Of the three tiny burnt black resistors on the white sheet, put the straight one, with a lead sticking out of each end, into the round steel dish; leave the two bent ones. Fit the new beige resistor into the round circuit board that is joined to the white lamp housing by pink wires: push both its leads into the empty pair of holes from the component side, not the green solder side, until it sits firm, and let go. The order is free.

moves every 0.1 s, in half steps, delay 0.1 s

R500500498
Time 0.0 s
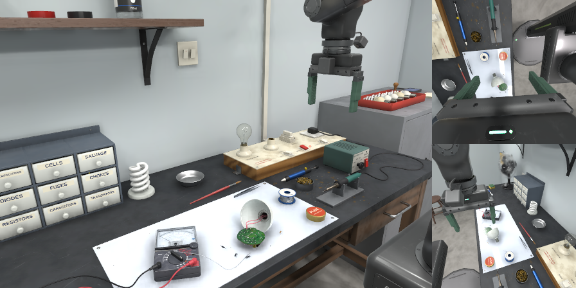C519 R575543441500600500558500418110e605443365

R500502498
R500510498e500512500
R499522496e502526498
R499534496e502538498
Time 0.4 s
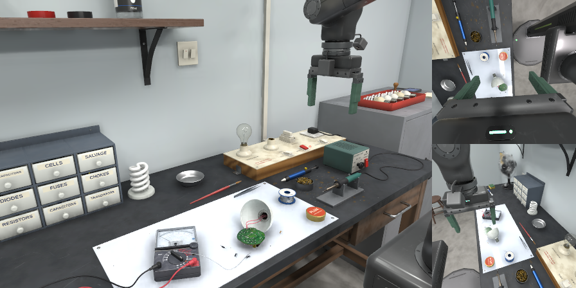C519 R575546441500600500558500418110e605445365

R500544498e500542500
R500552498e497544504
R500550498e499542504
R500544498e500542500
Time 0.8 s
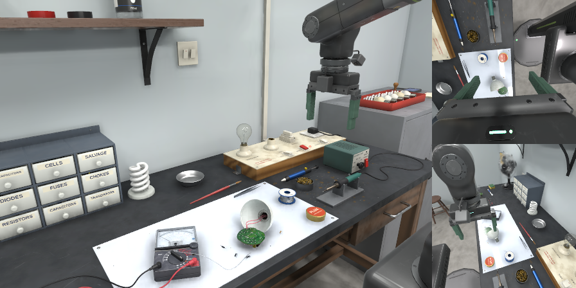C519 R574557441500600500558500418110e605454366

R502544498e500542500
R502540498e502542498
R500538498e502542498
R500540498e500542498
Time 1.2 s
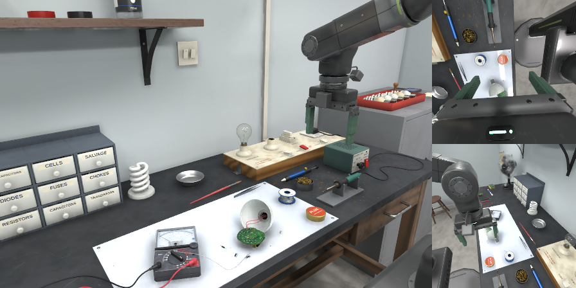C519 R575566441500600500558500418110e605464365

R500542498e500542500
R500540498e500542500
R500538498e500542498
R499540496e500542498
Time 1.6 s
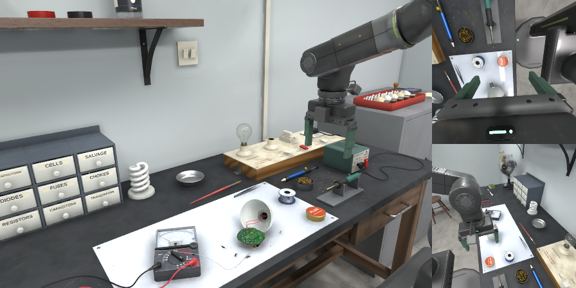C519 R575575442500600500558500418110e605473365

R499542496e500542500
R500542498e500542500
R500540498e500542500
R500536498e502542498
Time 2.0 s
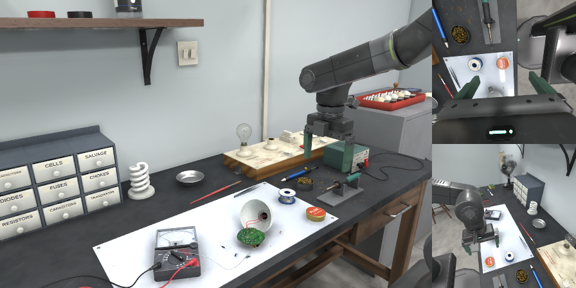C519 R575584441500600500558500418110e605482365

R500528498e503542494
R500518498e503530496
hold
hold
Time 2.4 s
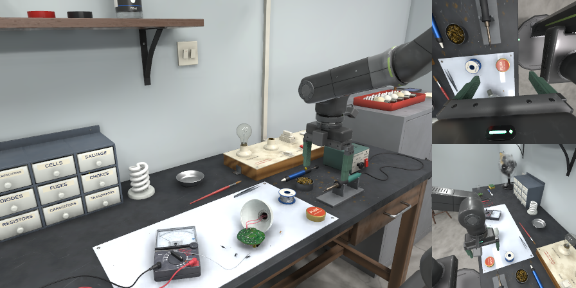C519 R574588441500600500558500418110e605488365

hold
R502502498
hold
R497500496500500500494
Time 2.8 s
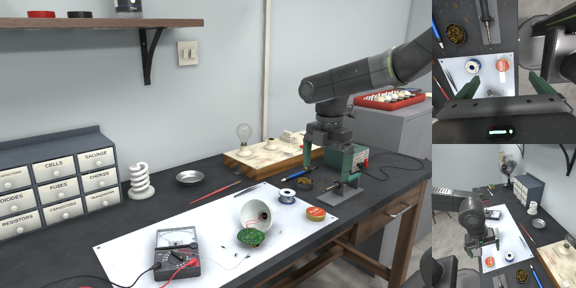C519 R575588441500600500558500418110e605488365

R487502492
R472504486500504500476
R450508474500510500500
R429510465500518500460
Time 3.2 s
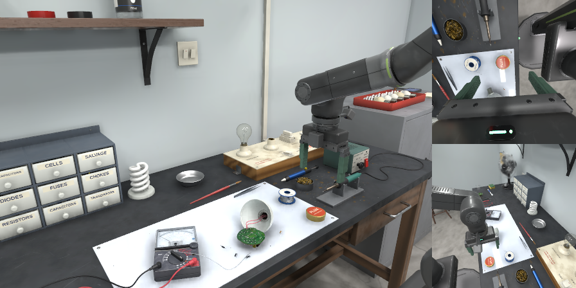C519 R568589439500600500555500416087e604488365

R412512457500530500481
R403514455500540500481
R399514453500546502500
R399514451500552502480
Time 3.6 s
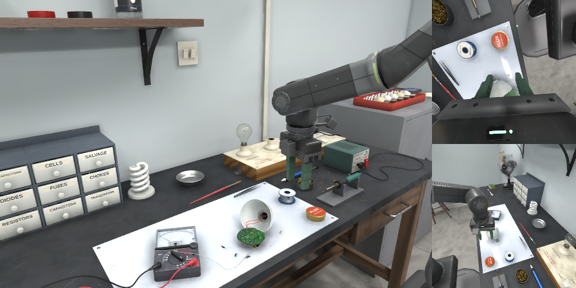C519 R548592430500600500530500405050e599489366

R399516451500558502500
R399520451500562500488
R401524453500566500500
R401528455500566502500
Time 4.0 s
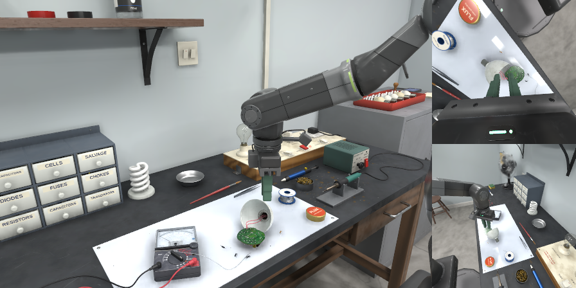C519 R527597419501600500485501401018e587491369

R405536456500566502500
R414546459500562502500
R429552467500550502500
R448552475500538502500
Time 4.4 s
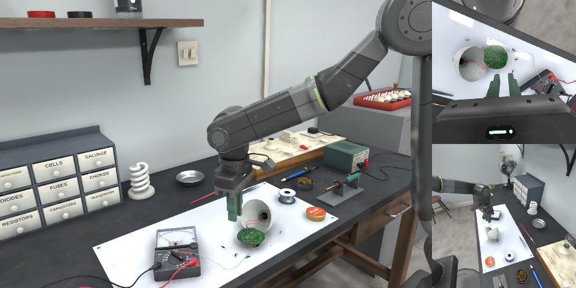C519 R508606411501600501445501417018e573495370

R468542484498524502500
R485530492498510502500
R496514497500504502500
hold
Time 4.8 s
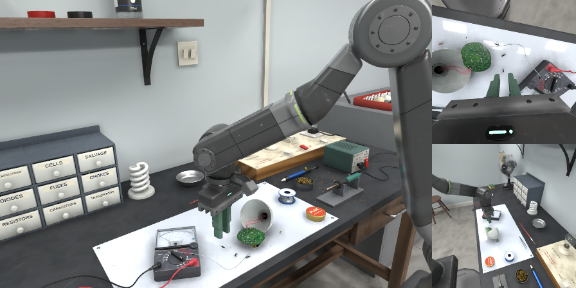C519 R503613409500600500435500424018e566498371

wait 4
R502498500
hold
hold
hold
R502506500
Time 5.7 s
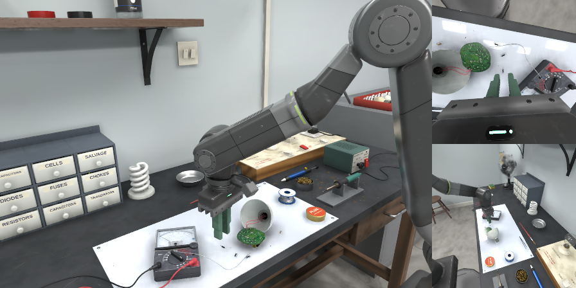C519 R503613409500600500435500424018e566498371

R502516500500502500500
R502526502500504500500
R502532502500504500500
R500530502500504500500
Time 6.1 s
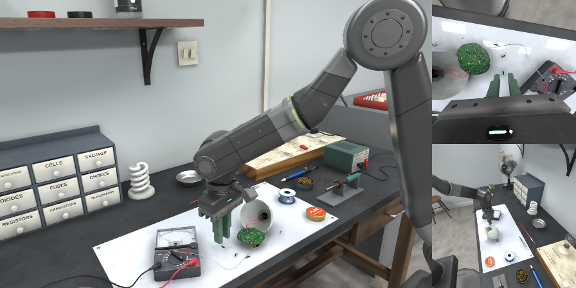C519 R504618409500600500434500425018e563499372

R500522502
hold
R502502500
hold
